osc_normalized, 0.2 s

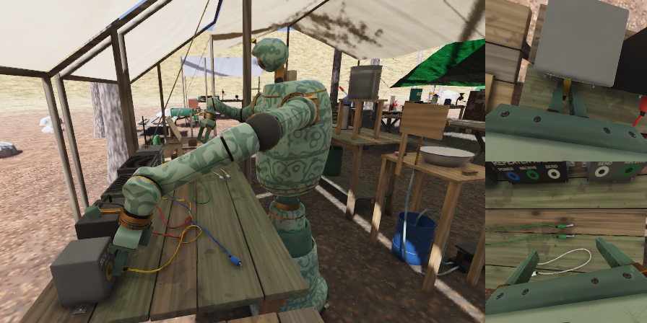R 397 -324 182, 37 11 -92, 24 -97 -2, 110. L 623 504 54, 40 0 -92, 0 -100 0, 13. Base. Camera 426 1017 447, -18 -94 -29, -98 19 -1

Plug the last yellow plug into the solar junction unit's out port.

[0.000, 0.000, 0.000, 0.000, 0.000, 0.000, -1.00, 0.000, 0.000, 0.000, -0.001, -0.005, 0.001, 0.56, -0.001, -0.001, 0.002]
